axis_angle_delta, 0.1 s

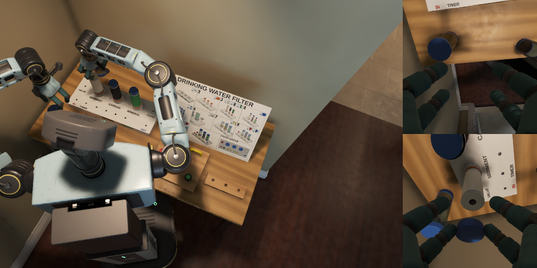R 574 49 234, 19 13 -97, -67 74 -3, 43, tips 19 -30 131, 19 30 131, -19 24 130, -19 -24 130. L 395 169 311, 0 0 -100, -60 -80 0, 49, tips 18 33 131, 19 -32 131, -19 -33 131, -19 33 131. Base. Camera -254 -196 1322, 40 -13 -91, -16 -98 8

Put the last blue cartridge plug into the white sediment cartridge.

right position: -0.1 0.2 -1.7; gripper: 4.4; thumb: 0.0 0.0 0.0; index: 0.0 0.1 0.0; middle: 0.0 -0.7 -0.2; ring: 0.0 0.7 -0.2
left position: 0.0 0.0 0.0; rotation: 1.00 -0.02 -0.02 0.1; thumb: 0.0 0.0 0.0; index: 0.0 0.0 0.0; middle: 0.0 0.0 0.0; ring: 0.0 0.0 0.0
